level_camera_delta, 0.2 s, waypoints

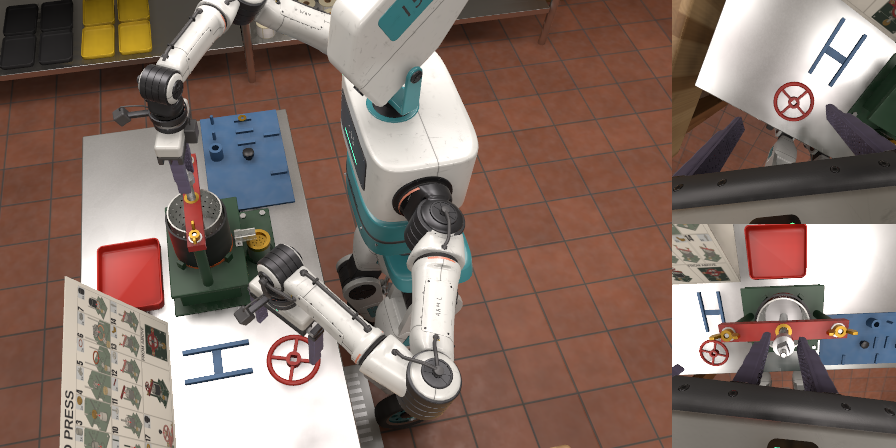R -296 1086 874, 0 100 0, -2 0 100, 42. L -78 1205 576, 0 100 0, -77 0 64, 128. Base. Camera 1409, 1 82 57, 100 -1 0

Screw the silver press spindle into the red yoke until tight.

R500500500500448500500 L500500500500500500500 B500500500
